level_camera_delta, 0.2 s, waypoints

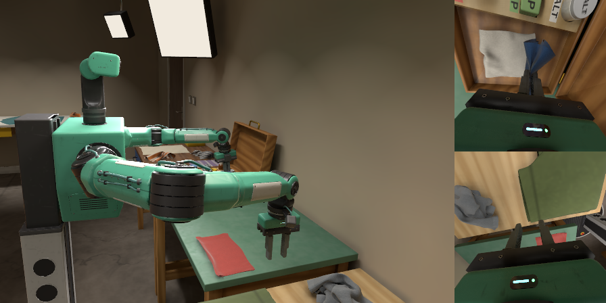R 157 508 872, 0 100 0, -95 0 -32, 36. L 17 538 1732, 13 99 5, 92 -14 35, 5. Base. Camera 648, 1 24 97, 100 -3 0

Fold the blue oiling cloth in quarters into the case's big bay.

R500500500 L494501498500500499497 B500500500
